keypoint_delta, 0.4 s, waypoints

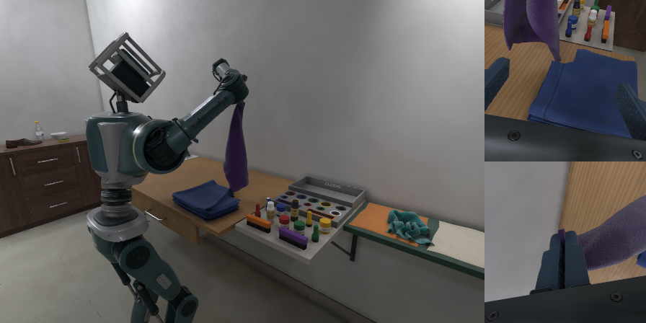R -4 83 1283, 43 78 45, -17 56 -81, 3. L -297 305 1371, 81 36 -46, -53 13 -84, 110. Base. Camera 1403, 0 29 96, 100 1 0

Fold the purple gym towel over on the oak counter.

R495499497503502493497498504 L495521482545453513504468536 B500500500
